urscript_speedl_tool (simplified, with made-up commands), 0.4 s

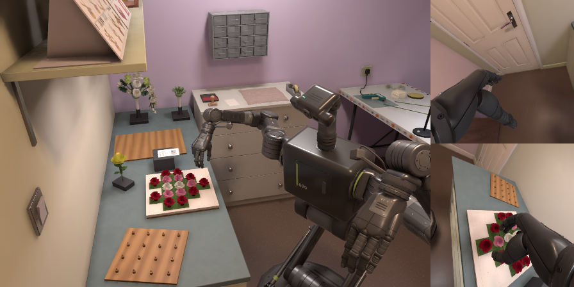R -71 817 1331, 0 100 0, -51 0 -86, 53, tips 15 12 125, 24 81 125, 7 81 126, -10 40 66, -22 40 59. L 303 552 523, 0 100 0, 74 0 67, 96, tips 15 12 123, 21 -106 124, 4 -106 125, -13 -107 122, -28 -104 102. Base. Camera 973, -1 48 88, 100 3 0

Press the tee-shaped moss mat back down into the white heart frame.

right: speedl(in_tool([0.097, -0.086, -0.085, 0.00, 0.00, 0.00]), a=5)
right: rq_move(113)
right: set_thumb([0.000, 0.000, 0.000])
right: set_index([0.000, 0.000, 0.000])
right: set_middle([0.000, 0.000, 0.000])
right: set_ring([0.000, 0.000, 0.000])
right: set_little([0.000, 0.000, 0.000])
left: speedl(in_tool([-0.002, 0.002, 0.000, 0.00, 0.00, 0.00]), a=5)
left: rq_move(0)
left: set_thumb([0.000, 0.000, 0.000])
left: set_index([0.000, 0.000, 0.000])
left: set_middle([0.000, 0.000, 0.000])
left: set_ring([0.000, 0.000, 0.000])
left: set_little([0.000, 0.000, 0.000])
set_base([0.000, 0.000, 0.000])
